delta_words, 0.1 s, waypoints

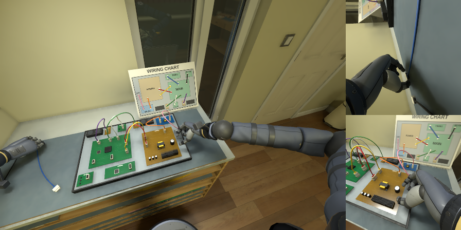R 31 527 357, -56 81 -17, -29 0 96, 21, tips 15 22 124, 15 72 125, 7 44 74, -10 41 66, -21 39 60. L -716 599 363, -48 62 62, -79 0 -62, 18, tips 15 -24 125, 15 -70 125, 6 -43 74, -10 -40 66, -21 -39 59. Base. Camera 626, 0 71 70, 100 0 0

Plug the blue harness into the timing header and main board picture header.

R near 1t500500500i500500500m500500500r500500500l500500500 L down 4 near 1 tipnear 1 close 7t500495500i500504500m500500500r500500500l500500500 B500500500
